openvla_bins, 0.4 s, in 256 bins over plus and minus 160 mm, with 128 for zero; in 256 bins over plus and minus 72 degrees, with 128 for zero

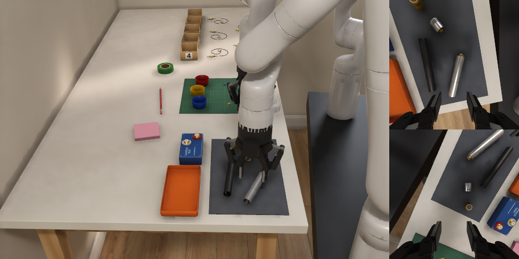R 153 -68 1130, 4 81 58, -92 26 -31, 46. L 138 98 974, 4 82 57, 96 13 -25, 46. Camera 730, -4 -82 -58

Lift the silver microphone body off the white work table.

128 128 128 128 128 128 138 129 131 130 129 144 139 139
